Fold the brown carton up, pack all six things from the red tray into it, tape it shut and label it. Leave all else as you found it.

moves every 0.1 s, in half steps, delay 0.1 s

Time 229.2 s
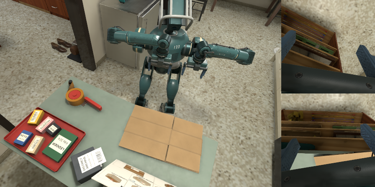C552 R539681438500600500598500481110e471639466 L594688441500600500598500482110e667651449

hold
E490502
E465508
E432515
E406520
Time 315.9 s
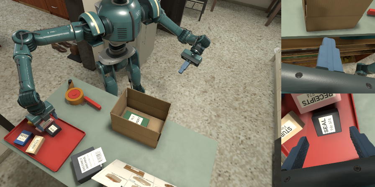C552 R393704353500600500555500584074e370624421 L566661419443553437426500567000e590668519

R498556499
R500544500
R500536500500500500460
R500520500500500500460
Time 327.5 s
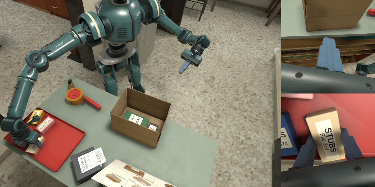C552 R377719331500600500598500481044e387637401 L566661419443553437426500567000e590668519

R504424501
R515398511500494500500
R537392523500486500500
R563408538500476500500
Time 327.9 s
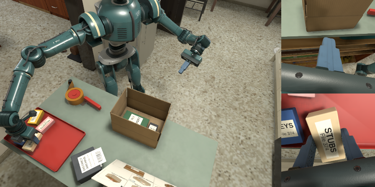C552 R379705332500600500599500483044e382631405 L566661419443553437426500567000e590668519

R587430550502468501500
R601446557502462501500
R607458559501460498500
R611462560501460498500e490502511
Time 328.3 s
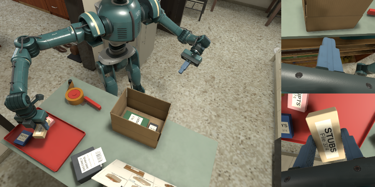C552 R396688342499600499600501506044e374625414 L566661419443553437426500567000e590668519

R608462561503460499500
R608462561503460499500
R610464562502460501500
R613462560502458501500
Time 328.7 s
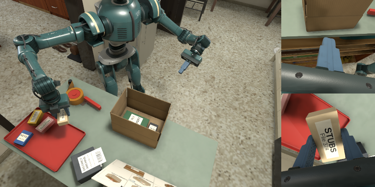C552 R420679355500600499594500535044e374625415 L566661419443553437426500567000e590668519

R611462560503458499500
R611464558501460498500
R613466552500462500500
R620470540502462501500
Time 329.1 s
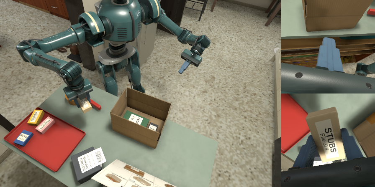C552 R444671368500600499578501562044e380628406 L566661419443553437426500567000e590668519

R624476526503464499500
R625482510501468498500e609512433
R626488495500472500500e621506441
R626494483500476500500e619492453
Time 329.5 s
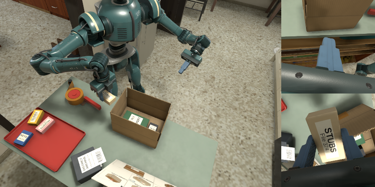C552 R471665374500600500559500581044e402632391 L566661419443553437426500567000e590668519

R626498474501478498500e616488467
R626498470499478497500e615478477
R614500473498480499500e607472489 Le501498503
R570500481
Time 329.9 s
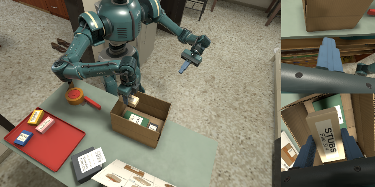C552 R500664369499600501543499590044e429629383 L566660419443553437426500567000e590667520

R523500493499498497500
hold
hold
hold
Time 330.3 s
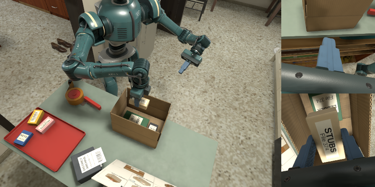C552 R508664367500600500539500592044e437628382 L566661419443553437426500567000e590667520

hold
R499546497
R499594497
R501610498
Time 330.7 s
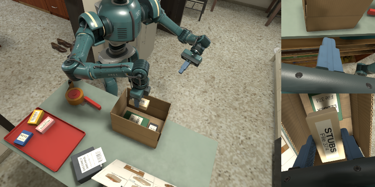C552 R509668367500600500539500592044e437629382 L566661419443553437426500567000e590667520

R503606499
R502606501e494538504
R500604500e499532504
R500590500
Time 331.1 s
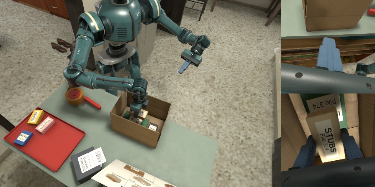C552 R509693367500600500538500592044e435639383 L566661419443553437426500567000e590667520

R501572498
R500554500
R500542500500500500510
R500522500
